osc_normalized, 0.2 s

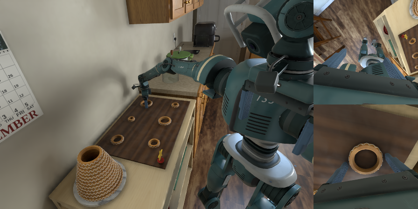R 177 -786 23, 0 -1 -100, -37 -93 1, 110. L 245 154 470, 0 0 -100, 0 -100 0, 110. Base. Camera 552 310 715, -33 -78 -53, -90 43 -7

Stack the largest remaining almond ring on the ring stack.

[0.000, 0.000, 0.000, 0.000, 0.000, 0.000, -0.65, 0.000, 0.000, 0.000, 0.000, 0.000, 0.000, -1.00, 0.000, 0.000, 0.000]
